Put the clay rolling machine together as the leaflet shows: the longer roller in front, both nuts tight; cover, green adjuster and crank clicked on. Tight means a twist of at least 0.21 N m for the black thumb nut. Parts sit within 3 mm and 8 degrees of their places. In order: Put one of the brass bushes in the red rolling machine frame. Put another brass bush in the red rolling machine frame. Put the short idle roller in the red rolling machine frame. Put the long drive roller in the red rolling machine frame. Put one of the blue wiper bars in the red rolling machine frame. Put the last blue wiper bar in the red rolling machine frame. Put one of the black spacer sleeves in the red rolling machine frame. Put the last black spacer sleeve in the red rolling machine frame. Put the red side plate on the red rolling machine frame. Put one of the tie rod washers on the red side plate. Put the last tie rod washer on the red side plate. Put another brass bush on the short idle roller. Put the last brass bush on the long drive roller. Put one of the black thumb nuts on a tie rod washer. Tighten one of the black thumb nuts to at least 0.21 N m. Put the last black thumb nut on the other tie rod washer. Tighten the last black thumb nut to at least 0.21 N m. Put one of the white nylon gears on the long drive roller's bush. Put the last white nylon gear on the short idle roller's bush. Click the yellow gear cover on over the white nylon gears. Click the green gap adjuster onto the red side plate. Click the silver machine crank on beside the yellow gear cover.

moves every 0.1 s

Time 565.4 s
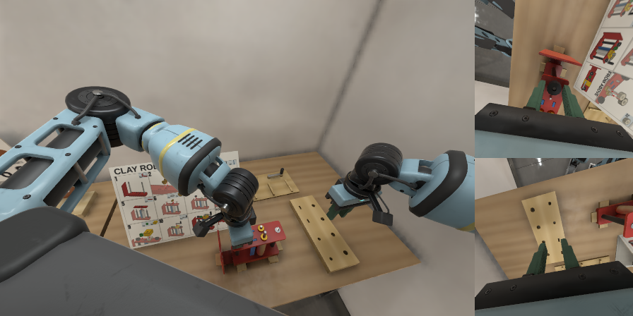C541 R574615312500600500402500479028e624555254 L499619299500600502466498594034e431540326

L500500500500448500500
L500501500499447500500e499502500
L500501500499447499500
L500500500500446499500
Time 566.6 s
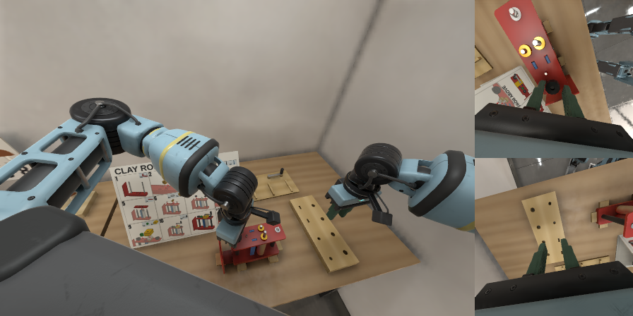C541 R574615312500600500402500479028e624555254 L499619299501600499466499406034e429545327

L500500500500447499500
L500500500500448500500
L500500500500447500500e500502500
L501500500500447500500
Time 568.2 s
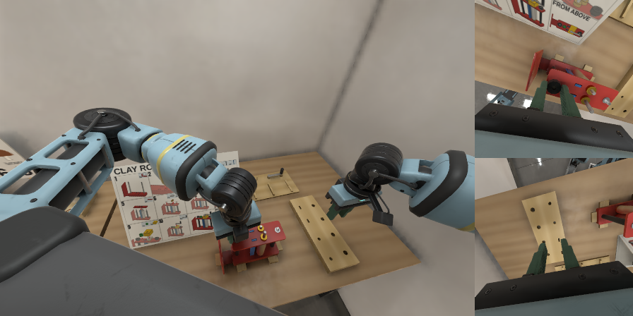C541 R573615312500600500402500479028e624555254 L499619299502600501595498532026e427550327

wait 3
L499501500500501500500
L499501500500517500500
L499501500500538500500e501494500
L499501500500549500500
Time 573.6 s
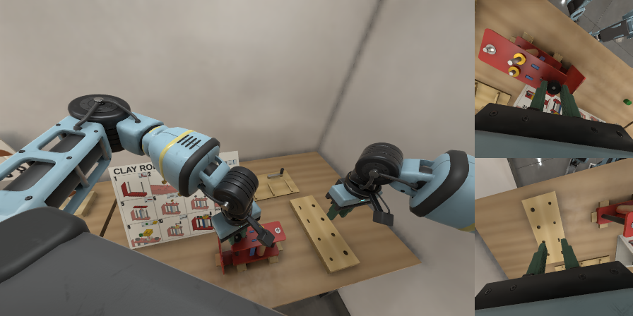C541 R573615312500600500402500479028e624555254 L499619299500600500414500449027e430543327

hold
hold
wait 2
L500500500500504500500
L500500500500508500500
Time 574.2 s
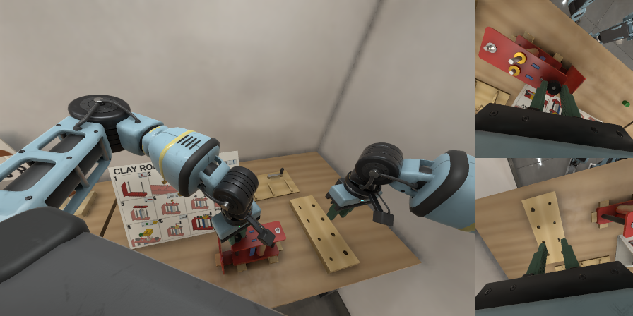C541 R573615312500600500402500479028e624555254 L499619299500600500415500448027e429544327

L500500500500507500500
L500500500500500500500
L500500500500498500500
hold
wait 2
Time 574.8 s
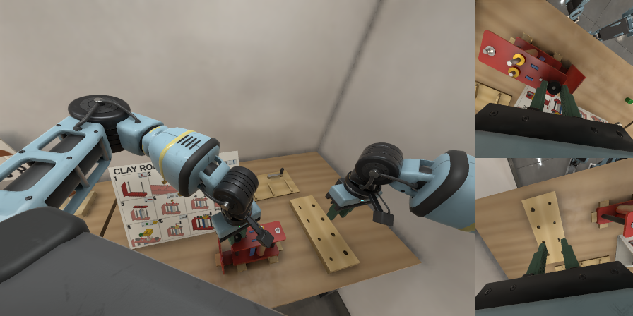C541 R573615312500600500402500479028e624555254 L499619299500600500413500451027e429544327

L500500500500504500500
L500500499500508500500
L500500499500507500500
hold
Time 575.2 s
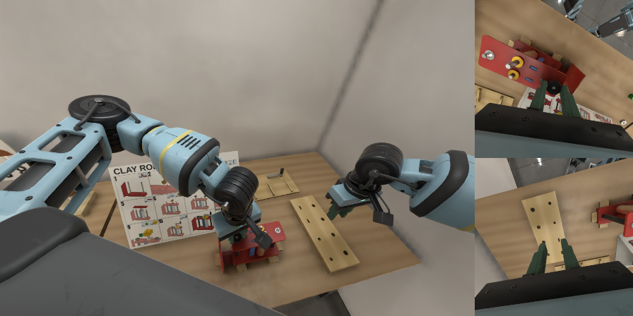C541 R573615312500600500402500479028e624555254 L499619299500600500410500456027e429544327

hold
L500500500500502500510
L500500500500502500508
L500500500500501500500
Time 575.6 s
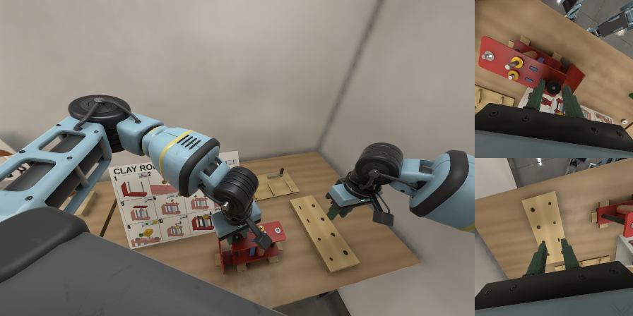C541 R573615312500600500402500479028e624555254 L499619299500600500409500458035e429544327

hold
L500496500
L500487500
L496479505500495500509
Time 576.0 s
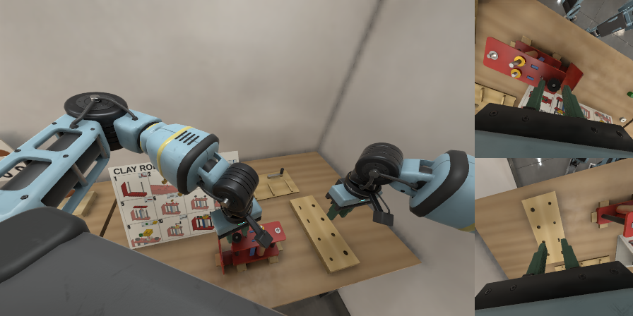C541 R573615312500600500402500479028e624555254 L499615299500600500410500457036e429542326

L488475513499487500500
L479472522498478499500
L471470529498469499500e455484487
L466469533497463499500
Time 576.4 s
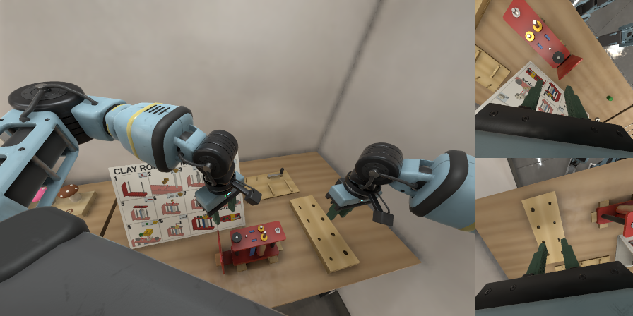C541 R574615312500600500402500479028e624555254 L488602310502600498433500426044e415536323

L463470535496460499500
L461473534496459500500
L459475534496459500500
L458477533496458501500e464495477
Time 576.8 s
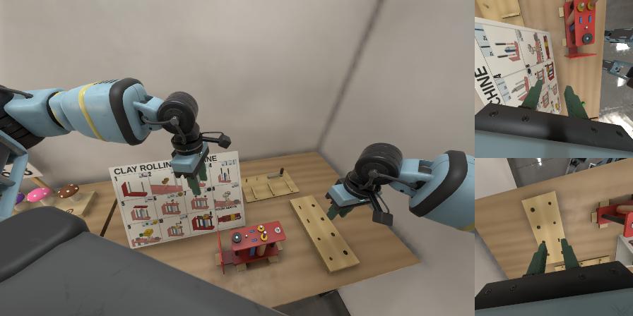C541 R574615312500600500402500479028e624555254 L471590325507600494490494401044e394534313

L458480531495459502500
L457483530495459502500
L456485529495459502500
L455489527494459502500
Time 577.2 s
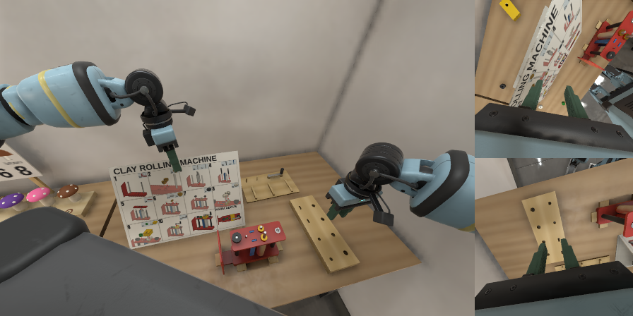C541 R573615312500600500402500479028e624554254 L451582338510599490552486416044e382534304

L454492527493458503500
L453496525493459503500e487502487
L452500523493459504500
L452506521493459504500
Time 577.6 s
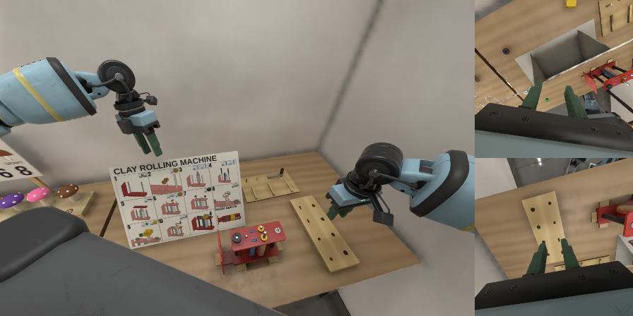C541 R573615312500600500402500479028e624555254 L430581349514598486592482466044e375536298

L451513520492459505500
L452520519492461505500
L452528517492461505500
L455536514493465505500
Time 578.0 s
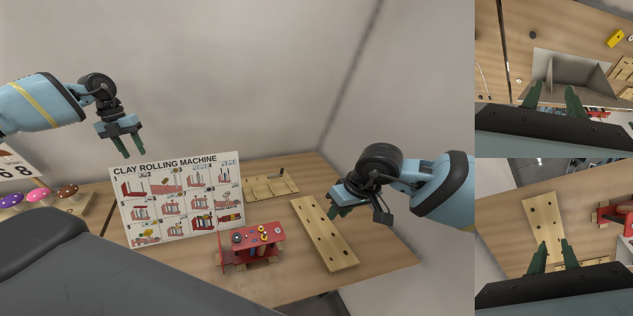C541 R573615312500600500402500479028e624555254 L409591357517597482596488527044e372541295

L461543511494471505500
L468549509494475504500e502508503
L475553507496480503500
L480555505497485503500
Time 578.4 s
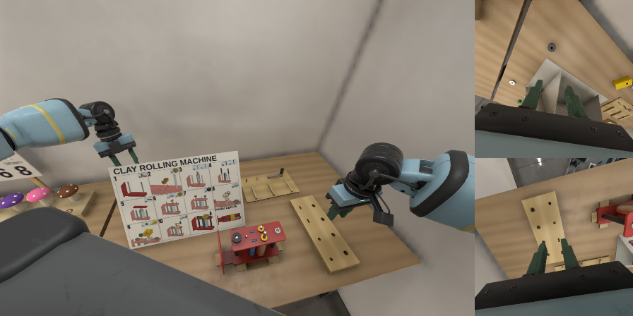C541 R573615312500600500402500479028e624555253 L396614361519596480580496559044e372545296

L485557503498490502500
L490555502499493501500
L494548501499496501500
L497538501500498501500
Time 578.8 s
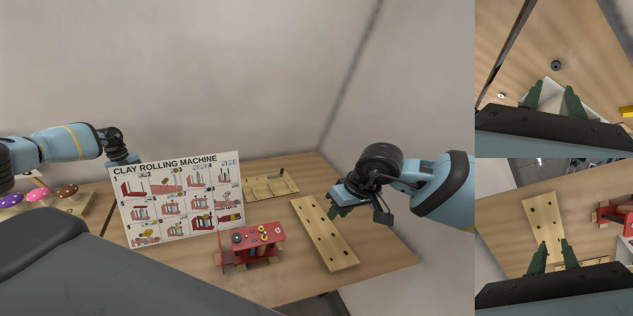C541 R573615312500600500402500479028e624554253 L392636362519596479574500567044e377553302

L499526501
L499518500
L499515500500499500500
L500511500
